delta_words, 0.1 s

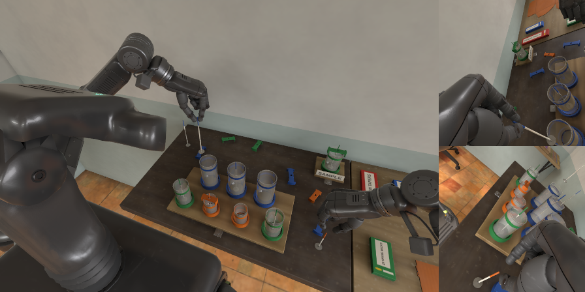R 249 538 266, -7 100 3, -92 -7 39, 6, tips 15 32 124, 15 62 126, 7 44 74, -10 40 66, -21 39 59. L -83 360 517, 7 100 1, -99 7 -13, 0, tips 15 -38 124, 17 -53 126, 7 -44 73, -10 -40 65, -21 -40 59. Base. Camera 652, -4 68 74, 100 6 0

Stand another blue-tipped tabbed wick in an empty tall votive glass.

R right 0 tipaway 0t500500500i500500500m500500500r500500500l500500500 L right 15 down 4 near 15 tipaway 0t500498499i500503499m500500500r500500500l500500500 B500500500
